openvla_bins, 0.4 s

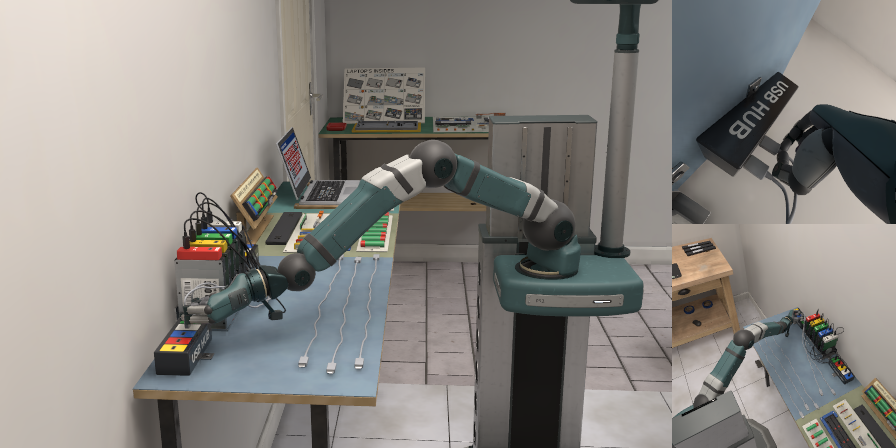R -300 170 1538, -94 12 32, -27 31 -91, 0, tips 16 37 107, 19 52 108, 7 45 63. Base. Camera 681, -2 -96 -29

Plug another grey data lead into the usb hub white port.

129 129 129 129 128 127 0 126 118 133 125 140 133 128 127 132 128 128 128
